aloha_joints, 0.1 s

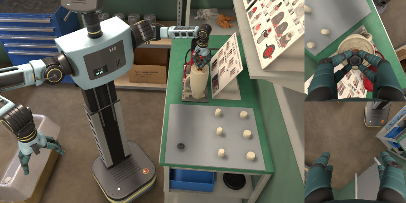R joints 8 106 3 110 -71 95 111, 380 -418 492, 0 0 -100, 0 100 0, 112, tips 19 -66 131, 19 66 131, -19 66 131, -19 -66 131. L joints -51 33 67 113 -120 103 162, 155 580 286, 1 0 -100, -98 -22 0, 13, tips 19 14 130, 19 -15 130, -19 -15 130, -19 15 130. Torso joints 910. Base. Camera 1029 -362 1284, -58 38 -72, 58 81 -4
[-0.882, 0.569, 1.171, 1.977, -2.087, 1.796, 2.821, 0.12, 0.019, 0.014, 0.130, 0.019, -0.015, 0.130, -0.019, -0.015, 0.130, -0.019, 0.015, 0.130, 0.139, 1.842, 0.058, 1.928, -1.246, 1.660, 1.932, 1.00, 0.019, -0.066, 0.131, 0.019, 0.066, 0.131, -0.019, 0.066, 0.131, -0.019, -0.066, 0.131, 0.910, 0.000, 0.000, 0.000]

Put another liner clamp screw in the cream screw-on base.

[-0.885, 0.561, 1.171, 1.969, -2.099, 1.788, 2.825, 0.00, 0.018, 0.007, 0.127, 0.019, -0.003, 0.125, -0.019, -0.003, 0.125, -0.019, 0.003, 0.125, 0.139, 1.842, 0.057, 1.929, -1.247, 1.660, 1.932, 1.00, 0.019, -0.066, 0.131, 0.019, 0.066, 0.131, -0.019, 0.066, 0.131, -0.019, -0.066, 0.131, 0.910, 0.000, 0.000, 0.000]
